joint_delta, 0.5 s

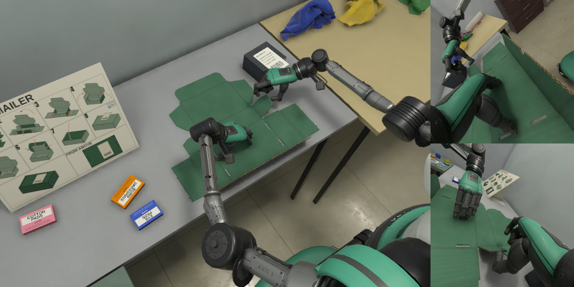R joints 64 12 -28 28 90 -66 -75, 663 -103 857, 6 40 -92, 45 81 38, 27, tips 18 19 106, 16 78 108, 6 44 74, -10 40 66, -21 39 60. L joints 57 23 -50 60 85 -73 -70, 561 84 815, 2 -3 -100, -1 100 -3, 96, tips 15 11 123, 21 -106 124, 4 -106 126, -13 -107 122, -28 -104 102. Torso joints 268. Base. Camera 124 456 1777, 44 -29 -85, -52 -85 2

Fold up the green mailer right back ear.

R468509480585469539542503t501496501i500500500m500500500r500500499l500500499 L498485492463498501478491t500487503m501503502 T499 B500500500
